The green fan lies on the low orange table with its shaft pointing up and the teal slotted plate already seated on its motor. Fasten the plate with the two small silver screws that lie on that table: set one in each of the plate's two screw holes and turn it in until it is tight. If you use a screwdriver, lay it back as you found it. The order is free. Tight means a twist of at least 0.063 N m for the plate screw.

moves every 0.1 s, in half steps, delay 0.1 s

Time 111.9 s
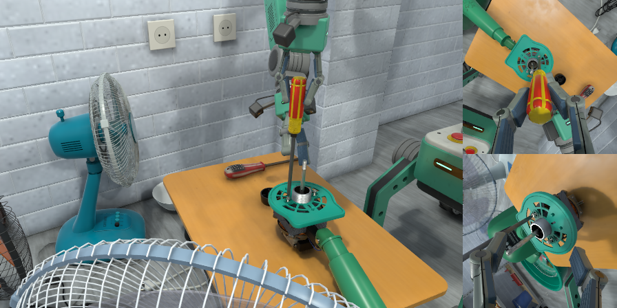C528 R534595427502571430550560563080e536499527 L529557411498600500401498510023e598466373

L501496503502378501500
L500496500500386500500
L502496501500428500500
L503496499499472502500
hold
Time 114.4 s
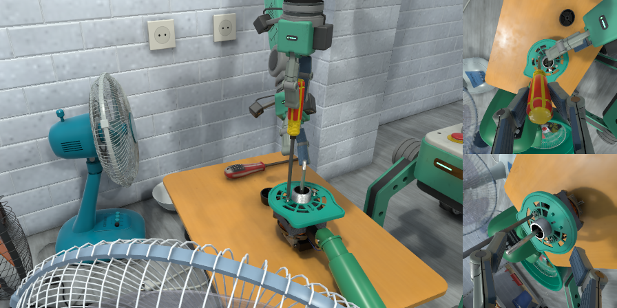C528 R534595427502571430550560563080e536499527 L528558410501600500571499571023e598476370

L502502501498624499500
L502502501500624500500
L502502501501624498500
L501502503501626498500
L503502503500626500500
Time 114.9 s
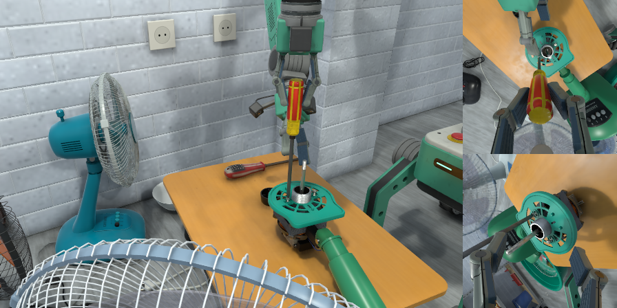C528 R534595427502571430550560563080e536499527 L528558410501600498594498467023e598478370

L504502502500624500500
L502502501501616498500
L502496501501574498500
L504490502500522500500
L503490499500458500500
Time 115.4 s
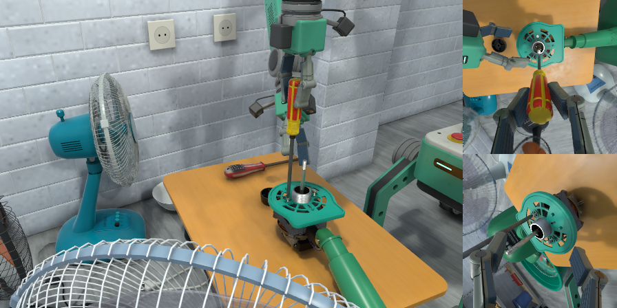C528 R534595427502571430550560563080e536499527 L528557411500600497546498411023e598479369

L502492496502406501500
L503496497501382503500
L504494495501378503500
L503494497502378501500e499494506
L503496497502378501500
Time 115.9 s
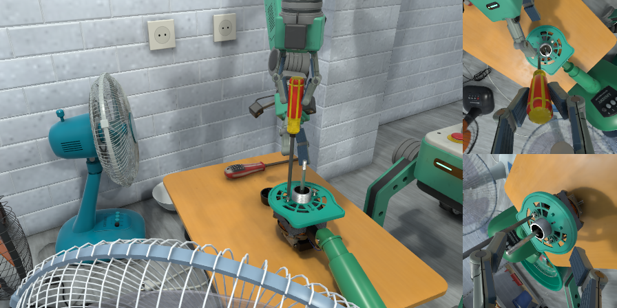C528 R534595426502571430550560563080e536499527 L528557410501600499600499501023e598477369

L504496500500378500500
L504496500500378500500
L504496500501378503500
L505496498501378503500
Re499498493 L505496498501376503500e499486506
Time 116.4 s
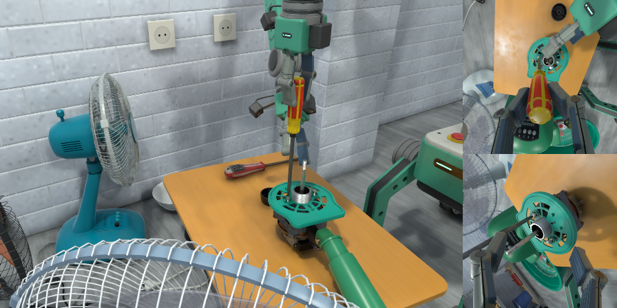C528 R534595427502571430550560563080e536499527 L529557410501600501543499590023e598475369

L504496500502376501500
L506494502502378501500
L504496502500378500500
L502496501500378500500
L503496503501378503500
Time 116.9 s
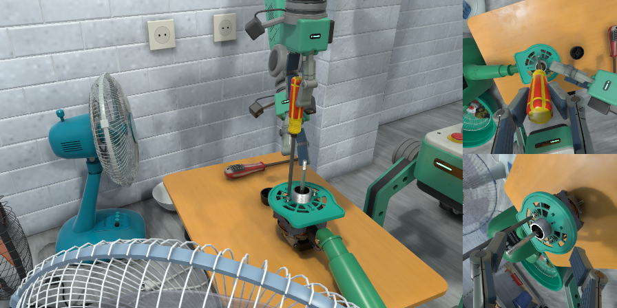C528 R534595426502571430550560563080e536499527 L529557411499600501446499584023e598470370

L504496502501378503500
L503496503502378501500
L501496503500376500500
L500498500500376500500e499490528
L500496500501378503500
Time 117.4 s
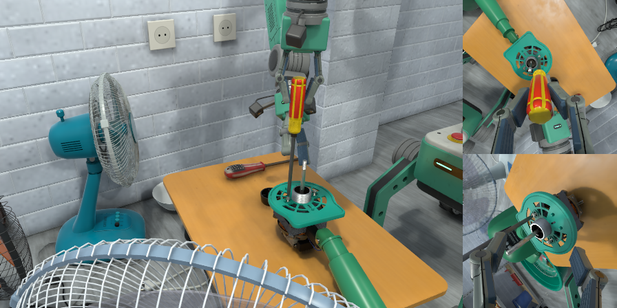C528 R534595426502571430550560563080e536499527 L529557411498600500401498488023e598466374

L500496500501386503500
L502496501500428500500
L503496499500472500500
hold
hold
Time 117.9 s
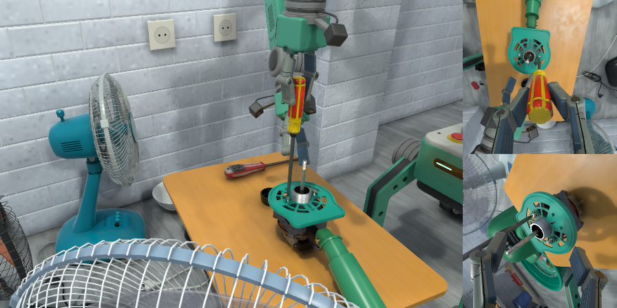C528 R534595427502571430550560563080e536499527 L528557411497600498422497438023e598464377

L503500499
L503504499500508500500
L503504499500550500500
L504500500500594500500
L505502498500618500500
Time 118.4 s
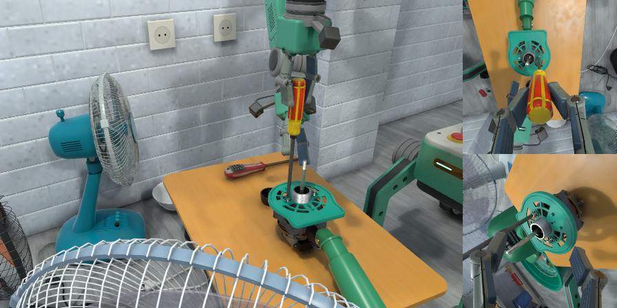C528 R534595427502571430550560563080e536499527 L529558411497600499405497467023e597466375

L505502498500624500500
L503502497500624500500
L503502497500624500500
L503502497501624498500
L502502496501624498500
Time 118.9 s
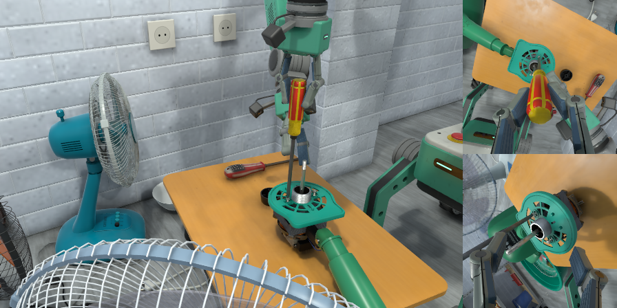C528 R534595427502571430550560563080e536499527 L529558411498600501429498571023e598470370

L501502498500624500500e500520500
L503502499500624500500
L501502498500626500500
L501502498501626498500
L500502500501624498500
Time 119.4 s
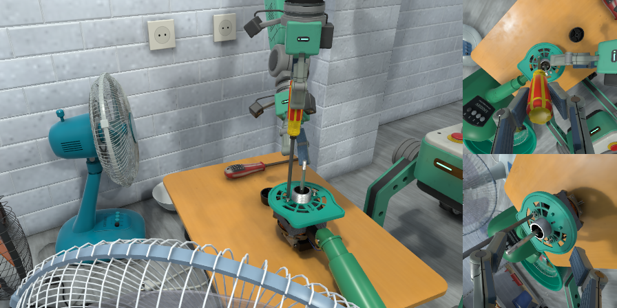C528 R534595427502571430550560563080e536499527 L528558410501600500544499590023e598475369

L502502501500624500500
L502502501500624500500
L502502501501624498500
L502502501499624497500
L502502501498624499500
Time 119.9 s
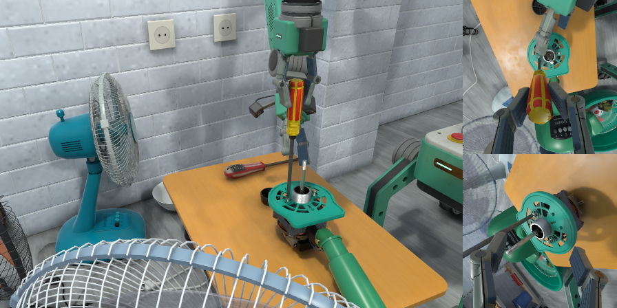C528 R534595427502571430550560563080e536499527 L528558410501600499599499511023e598478370

L502502501500624500500
L502502501501624498500
L503502503499624497500
L503502503498616499500
L504496502500576500500
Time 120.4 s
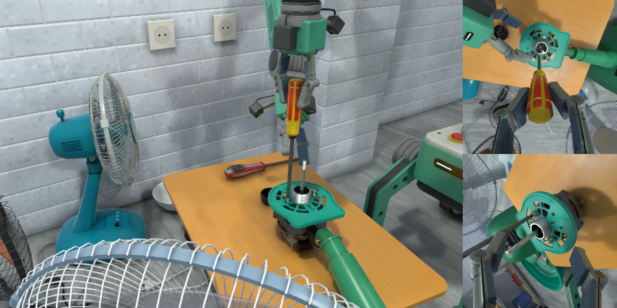C528 R534595427502571430550560563080e536499527 L528558411500600497555497417023e598480370

L503490499500522500500
L503490497502456501500e497490507
L503492497502406501500e498490510
L502494496502384501500e498498510
L503496497500378500500
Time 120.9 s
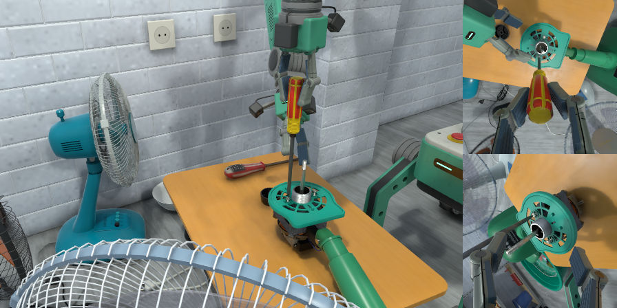C528 R534595427502572430550560563080e536499527 L528557411501600498585498448023e598477370

L503496497499378502500
L503496497501378503500
L504496500501378503500
L505496498502378501500
L504496500502378501500
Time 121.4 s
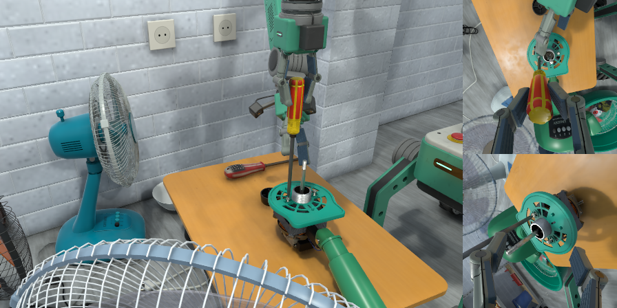C528 R534595426502571430550560563080e536499527 L528557410501600500584499554023e598476370

L505496498502378501500
L504496500499378502500
L504496500499376502500
L504494502502376501500
L504496500502378501500e497486512
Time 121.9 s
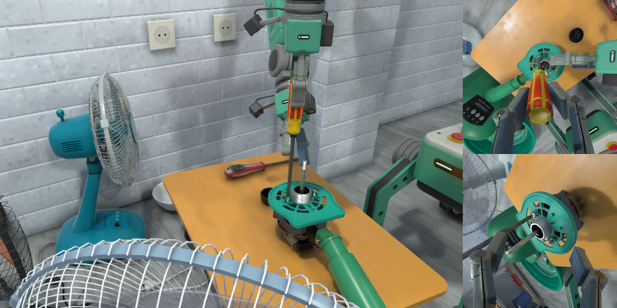C528 R534595427502571430550560563080e536499527 L529557410500600502477498597023e598473369

L504496502502378501500
L503496503499378502500
L504496502499378502500
L504496502501378503500
L502496501502376501500
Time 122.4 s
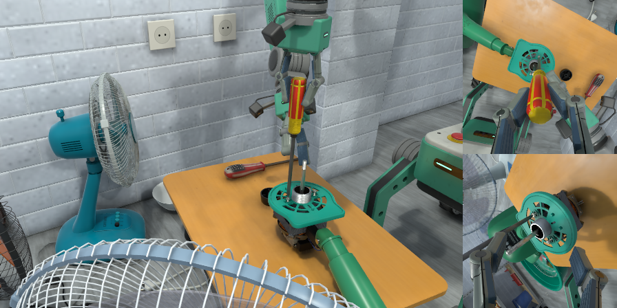C528 R534595427502571430550560563080e536499527 L529557411497600500405497533023e598467372

L499496502502376501500
L499496502500378500500
L502496501499386502500
L502496501501426503500
hold
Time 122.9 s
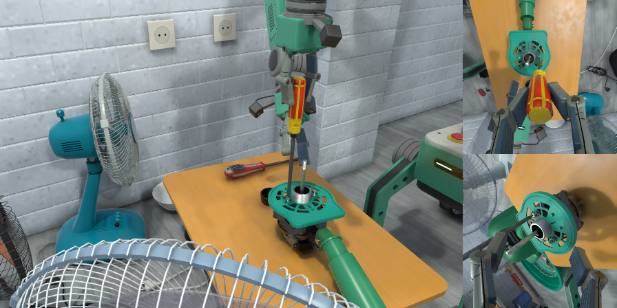C528 R534595427502571430550560563080e536499527 L528557411497600498421497439023e597464376

L503498499500496500500
L503498497
hold
hold
L503498497
L503500497
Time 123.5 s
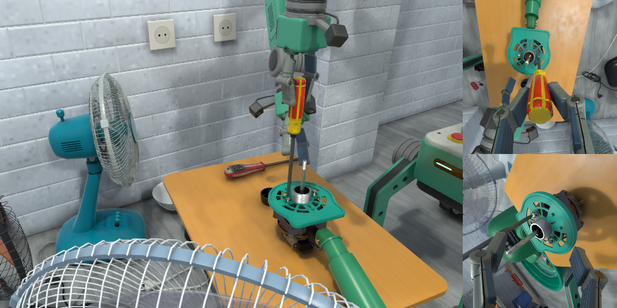C528 R534595426502571430550560563080e536499527 L529557411497600498422497438023e597464376

L503504499500508500500
L504502500500550500500e497512501
L504500500498594499500
L505502498498618499500
L503502497499622497500
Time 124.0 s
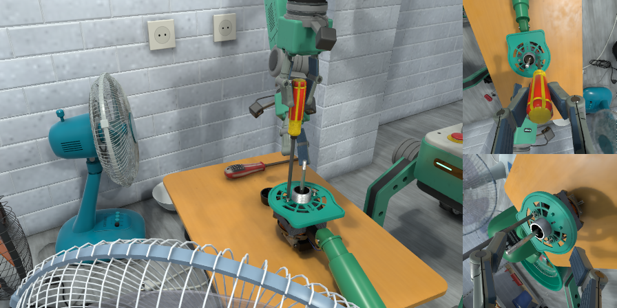C528 R534595427502571430550560563080e536499527 L529558411497600499402497478023e598466374

L503502497501624498500
L503502497501624498500
L503502499500626500500
L503502497501624498500
L503502499499624497500
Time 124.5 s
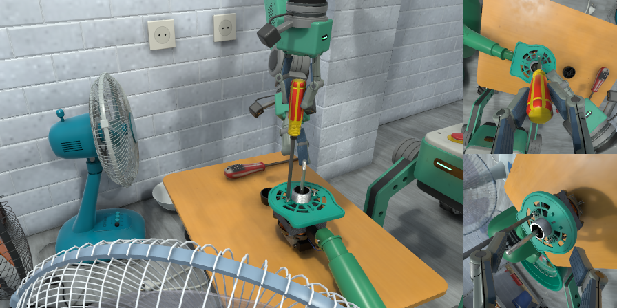C528 R534595427502571430550560563080e536499527 L529558410498600501438498578023e598471370

L503502499498624499500
L503502499501624498500
L502502496501624498500e498520506
L501502498501624498500
L502502501499624497500
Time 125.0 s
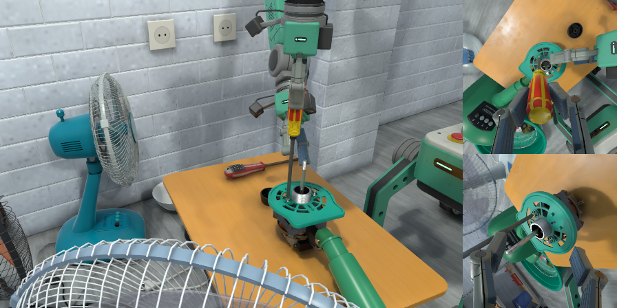C528 R534595427502571430550560563080e536499527 L528558410500600500553499585023e598475369

L502502501498626499500
L502502501498624499500
L502502501501624498500
L502502501499624497500
L502502501499624497500
